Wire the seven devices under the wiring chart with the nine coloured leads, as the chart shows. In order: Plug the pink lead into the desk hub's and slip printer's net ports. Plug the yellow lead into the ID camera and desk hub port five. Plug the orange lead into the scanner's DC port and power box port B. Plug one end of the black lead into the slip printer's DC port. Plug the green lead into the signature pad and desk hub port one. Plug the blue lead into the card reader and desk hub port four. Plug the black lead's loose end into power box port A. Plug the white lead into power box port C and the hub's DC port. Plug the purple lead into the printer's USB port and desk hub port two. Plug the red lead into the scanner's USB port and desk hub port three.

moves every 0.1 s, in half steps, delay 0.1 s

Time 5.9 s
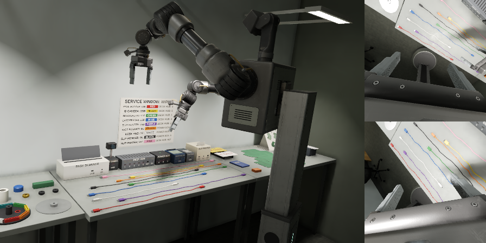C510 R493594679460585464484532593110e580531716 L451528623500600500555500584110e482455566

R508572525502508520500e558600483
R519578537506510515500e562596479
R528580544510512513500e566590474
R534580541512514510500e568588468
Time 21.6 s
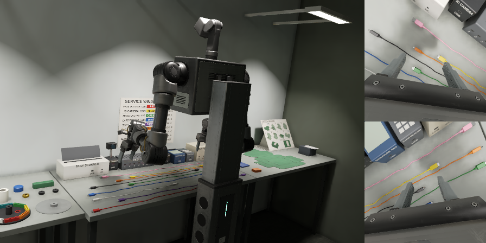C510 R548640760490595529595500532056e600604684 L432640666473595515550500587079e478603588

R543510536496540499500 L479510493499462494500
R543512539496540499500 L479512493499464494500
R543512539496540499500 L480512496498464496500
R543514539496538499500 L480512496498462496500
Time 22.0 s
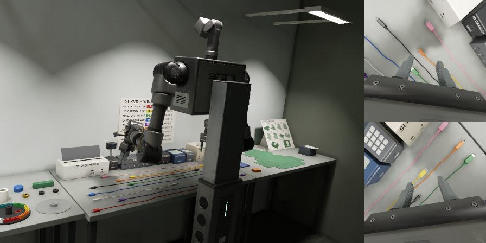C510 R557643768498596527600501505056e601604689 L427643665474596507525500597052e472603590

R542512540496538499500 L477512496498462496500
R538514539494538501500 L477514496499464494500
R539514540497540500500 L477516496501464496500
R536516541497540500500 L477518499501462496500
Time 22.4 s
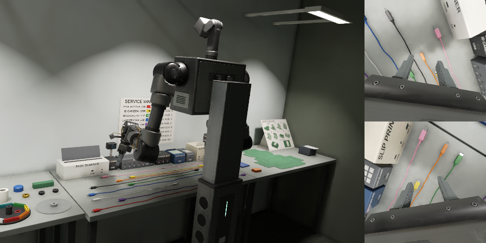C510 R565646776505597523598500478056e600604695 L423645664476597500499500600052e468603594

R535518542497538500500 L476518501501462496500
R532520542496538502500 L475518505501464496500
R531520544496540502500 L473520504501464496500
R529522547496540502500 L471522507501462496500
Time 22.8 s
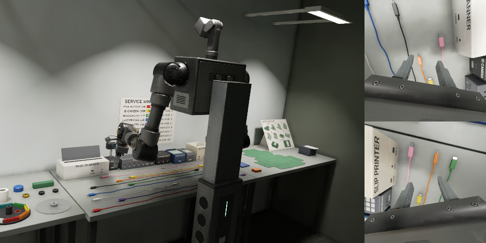C510 R572649784510598519588500453056e598604703 L418649665480598495473500596052e466603599

R524524549496538502500 L468526510501462496500
R518530551497538503500 L468530517503464497500
R509536555497538503500 L464536522503466497500
R498538553499528502500 L464538527501474498500
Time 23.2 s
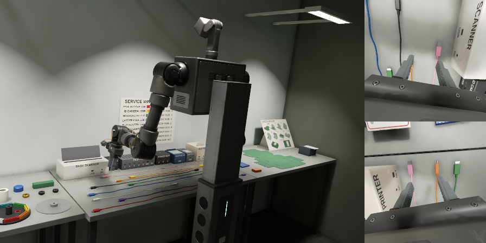C510 R577655794512598513572500430056e594603712 L412655667485598491449500586052e463604606

R489534545500516500500 L469536529501484498500
R490522525 L481522520
L492508506500498500500
hold
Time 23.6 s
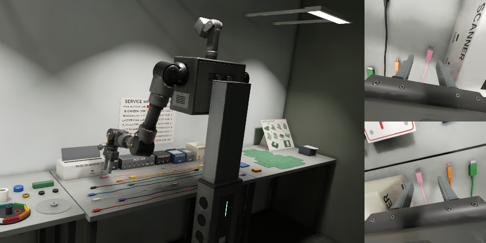C510 R575661802513599510564499423056e588601721 L406661672487599490441500580052e460603615

R501498498
hold
R499502502501502498500 L499500502497500503497
R499502502505504494500 L497502500495498509500
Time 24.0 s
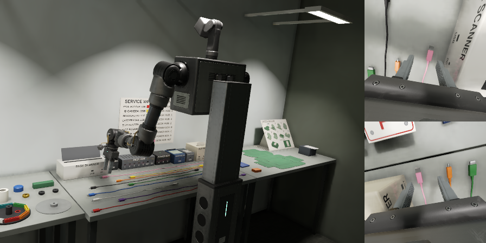C510 R575661802513598511564500423056e588601721 L406661672486599490441500580052e460603615

R503508500510504488500 L497508497491498514500
R503516500513506485500 L498516496490498515500
R503528500511506486500 L498526496490498512500
R503538500 L498538496494498508500
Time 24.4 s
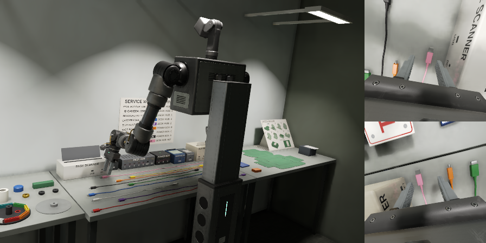C510 R576663802522596517561500421056e591601722 L406663671478596483439500580049e455601613

R503538500503500497500 L500540497
R500530500 L501530498
R498518499 L500518500
hold
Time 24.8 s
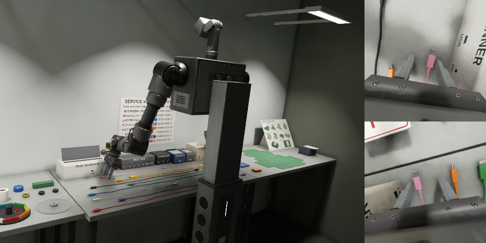C510 R576670802525595519560500420056e591601723 L406670671476595481439500579049e453601614

hold
hold
R500500500500500500460 L500500500500500500460
R500500500500500500460 L501500498500500500460
R500500500500500500460 L501500498500500500460
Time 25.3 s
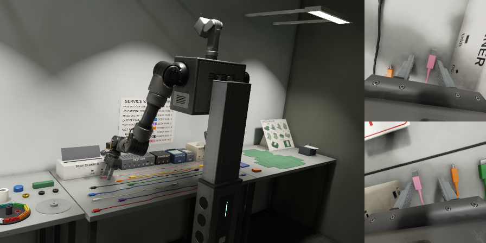C510 R576671802524595519561500420056e590601722 L406671671476595481439500579049e454601614

R500500500500500500460 L500498500500500500460
R500500500500500500468 L500500500500500500468
hold
L500500500
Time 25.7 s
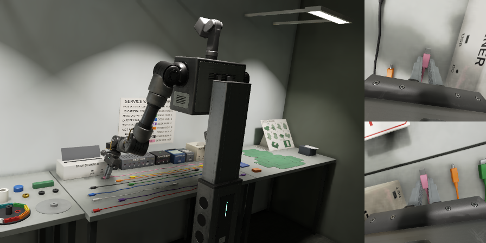C510 R576671802524595519560500420014e590601722 L406671671476595481439500579014e454601614

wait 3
R501480496 L505482504
R499460492499498502500 L514462511500502500500
R499450489497490503500 L528448523503512497500
R499450489496478505500 L540448533504522495500
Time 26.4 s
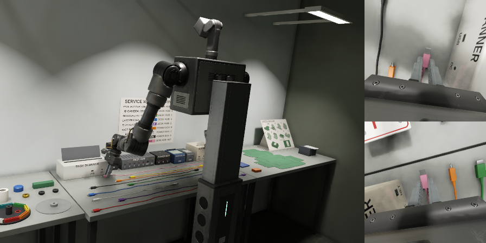C510 R576667801524595519561500421014e592601722 L407667672476595482439500579014e453601614

R502458491495468506500 L548454540504532493500
R501468493493464505500 L550464544502536494500
R499480494495464503500 L548472545502538494500
R501484496496462502500 L548478545502538494500
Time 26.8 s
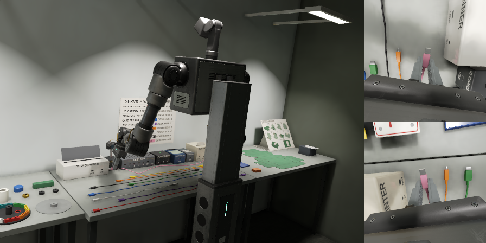C510 R576658799517597520575500434014e594602717 L416658680476596489456500590014e455602613

R501488496496462502500 L550480546502540494500
R500490497496462502500 L550484544501540496500
R500492497496462502500 L550486544501538496500
R500494500497460503500 L548490545501540496500
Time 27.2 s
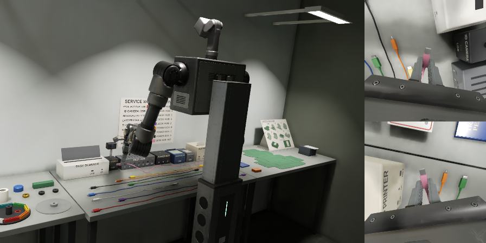C510 R576656798510597520590500456014e592603713 L425654689477597496482500598014e458602616

R500496500499462502500 L550492546500540497500
R500498500498462499500 L550492546500540497500
R498500499498462499500 L550494546501538498500
R499502502500462500500 L549496548500538500500
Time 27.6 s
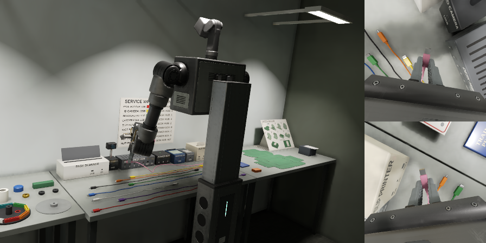C510 R576655798504598521598500482014e587604710 L435652698479598502510500599014e461603620

R499504502500462500500 L549498548502540501500
R499504502502460501500 L547500547502540501500
R499504502502460501500 L547504547502540501500
R497506500503462500500 L549504548502540501500
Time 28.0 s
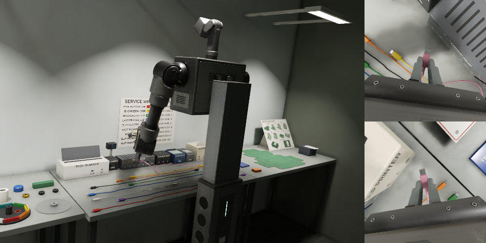C510 R575655799498598521600500510014e582604710 L445652707480598508537500593014e463603626

R497506503504462501500 L550506549503540503500
R499510504504462501500 L547508550505538504500
R498512506504462501500 L546514551505538504500
R496512507506462502500 L548520552505538504500
